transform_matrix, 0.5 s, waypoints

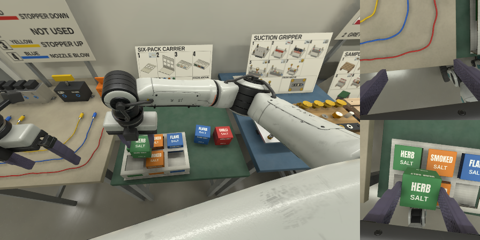R 395 59 152, 10 7 -99, -18 -98 -9, 67. L 389 325 173, 0 0 -100, -16 -99 0, 128. Base. Head -15 52. Camera 143 -19 576, 60 -16 -79, -26 -97 0
right matrix: 0.978 -0.182 0.100 0.395 -0.189 -0.979 0.074 0.059 0.084 -0.091 -0.992 0.152; gripper: 0.067
left matrix: 0.987 -0.159 -0.003 0.389 -0.159 -0.987 0.004 0.325 -0.004 -0.004 -1.000 0.173; gripper: 0.128
base: 0.000 0.000 0.000
head: -0.262 0.907

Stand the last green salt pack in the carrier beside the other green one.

right matrix: 0.980 -0.158 0.120 0.374 -0.169 -0.982 0.089 0.104 0.104 -0.108 -0.989 0.128; gripper: 0.058
left matrix: 0.987 -0.159 -0.003 0.389 -0.159 -0.987 0.003 0.325 -0.003 -0.003 -1.000 0.173
